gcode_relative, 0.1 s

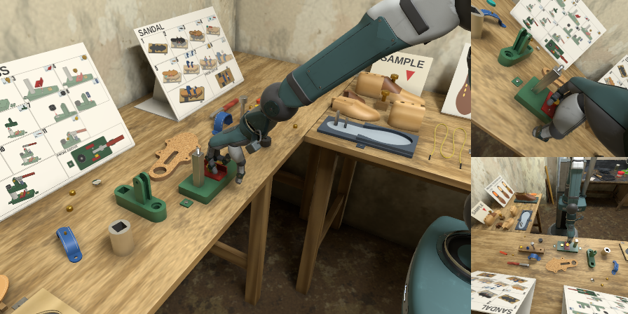R 581 10 49, 0 0 -100, 100 -1 0, 35, tips 15 10 125, 16 75 125, 7 44 74. Base. Camera 217 602 554, 41 -73 -55, -86 -51 3

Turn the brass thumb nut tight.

G91 G1 X5.5 Y-2.5 Z-0.4 A0.0 B0.0 C-0.3 S41.6
M100 (index) -0.2 1.4 -0.1
M100 (base) 0.1 0.0 0.1
